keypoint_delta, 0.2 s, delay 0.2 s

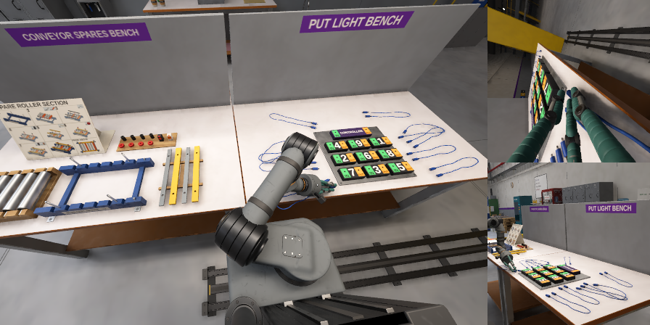R 436 769 393, 88 44 18, -5 46 -89, 16. Base. Head -8 55. Camera 787, 0 82 57, 100 0 0

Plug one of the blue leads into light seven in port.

R531425518473558474461549493 B500500500 E499500
